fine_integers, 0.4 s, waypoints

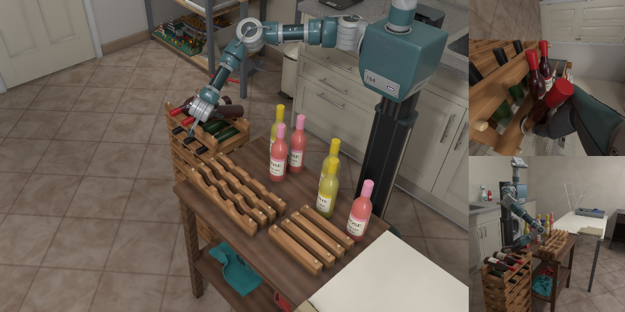R 397 -505 112, -78 0 -62, 0 -100 0, 50, tips 21 16 127, 28 83 126, 3 80 127, -13 57 115, -28 93 108. Base. Camera 1253 636 1146, -48 -57 -67, -76 65 -1
39695,-50464,11212,-28266,12,13677,5011,2127,1642,12704,2767,8300,12614,325,8005,12670,-1252,5697,11522,-2825,9280,10796,0,0,0

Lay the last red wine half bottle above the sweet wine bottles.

39774,-50394,7183,-28178,-108,13957,3534,1764,5036,11942,2438,6645,12441,415,6732,12382,-1254,5446,11393,-2768,9342,10782,4,1,2
